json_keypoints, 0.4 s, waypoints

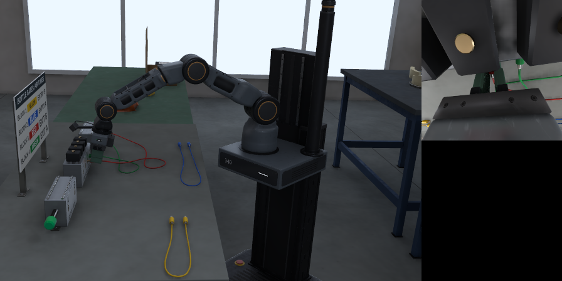R 599 -309 55, 15 -13 -98, -66 -75 0, 13. Base. Camera 1537 1131 699, -69 -65 -32, -70 72 4
{"arm": {"points": [581.5, -293.9, 172.4, 609.8, -296.8, 54.7, 588.4, -321.2, 54.6]}, "base": [0.0, 0.0, 0.000]}

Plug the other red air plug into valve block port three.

{"arm": {"points": [597.1, -307.1, 172.4, 621.6, -315.1, 54.8, 608.4, -330.2, 54.8]}, "base": [-0.2, 0.0, 0.000]}
